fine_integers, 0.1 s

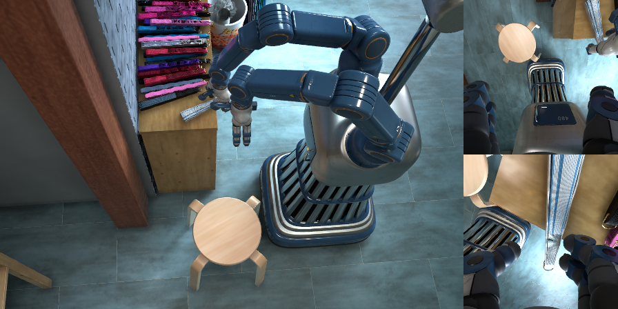R 486 -186 782, 0 0 -100, 44 -90 0, 49, tips 0 -36 116, 14 36 118, -15 35 118. L 445 46 1060, 0 0 -100, 0 -100 0, 115, tips 0 72 116, 15 -71 117, -15 -71 117. Camera 578 726 2392, -7 -39 -92, -100 8 4
48570,-18638,78225,30598,7098,53,4895,0,-3587,11583,1408,3622,11789,-1545,3514,11764,44507,4592,106015,31412,-3,-8,11460,0,7197,11558,1521,-7065,11729,-1519,-7065,11729

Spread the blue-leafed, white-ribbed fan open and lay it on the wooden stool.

46876,-20912,78073,30592,7105,36,4829,0,-3550,11578,1446,3577,11798,-1560,3527,11763,44532,4578,105987,31416,-4,-5,11460,0,7197,11558,1521,-7066,11729,-1520,-7065,11729
